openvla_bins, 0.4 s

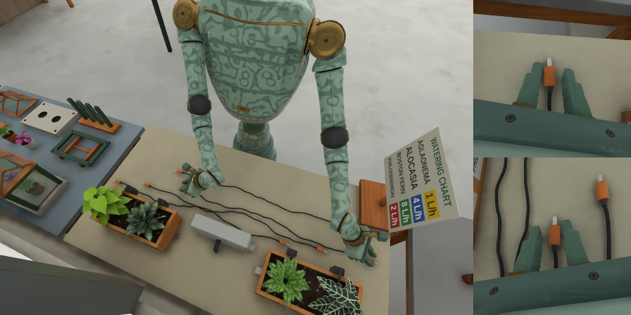R -230 125 971, -69 24 69, 23 -83 52, 26. L 472 357 784, 62 71 33, -55 70 -46, 26. Base. Camera 902, -4 -54 -84

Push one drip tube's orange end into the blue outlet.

128 133 136 128 128 128 60 129 133 136 128 128 128 61 128 128 128
